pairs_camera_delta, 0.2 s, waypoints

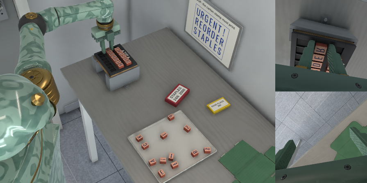R 102 426 697, -1 66 75, 2 -75 66, 110. L -129 -184 1446, 0 67 75, 85 -39 35, 27. Base. Camera 1066, 0 -66 -75

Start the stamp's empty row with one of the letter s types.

R: position x=+0 y=+0 z=+0 | L: position x=-1 y=-12 z=-13 | base forward=+0 left=+0 turn_left=+0.0
